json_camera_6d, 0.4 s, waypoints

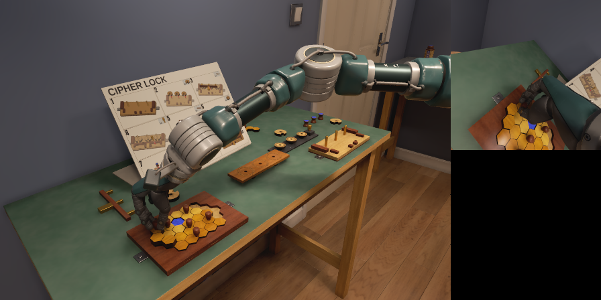R -146 151 651, 3 91 42, -90 -17 41, 8, tips 15 34 124, 24 55 125, 6 59 125, -10 40 64, -22 39 58. Base. Camera 461, -3 -90 -44
{"arm": {"position": [-0.146, 0.151, 0.651], "rotation": [-0.445, 0.387, -0.807, -0.895, -0.166, 0.414], "gripper": 0.008, "thumb": [0.015, 0.034, 0.124], "index": [0.024, 0.055, 0.125], "middle": [0.006, 0.059, 0.125], "ring": [-0.010, 0.040, 0.064], "little": [-0.022, 0.039, 0.058]}, "base": [0.000, 0.000, 0.000]}

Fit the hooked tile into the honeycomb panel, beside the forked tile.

{"arm": {"position": [-0.145, 0.154, 0.653], "rotation": [-0.445, 0.387, -0.807, -0.895, -0.166, 0.414], "gripper": 0.006, "thumb": [0.015, 0.036, 0.124], "index": [0.023, 0.055, 0.125], "middle": [0.006, 0.058, 0.125], "ring": [-0.010, 0.040, 0.064], "little": [-0.021, 0.039, 0.059]}, "base": [0.000, 0.000, 0.000]}
